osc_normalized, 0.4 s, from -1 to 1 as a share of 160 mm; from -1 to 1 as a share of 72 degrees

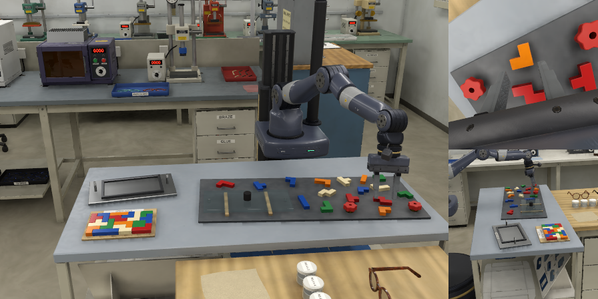R 757 152 60, 21 -5 -98, -22 -98 0, 42. Base. Camera 1941 -442 716, -92 8 -38, 9 100 0

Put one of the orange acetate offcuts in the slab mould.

[0.047, 0.001, -0.101, -0.001, -0.005, -0.022, 0.23, 0.000, 0.000, 0.000]
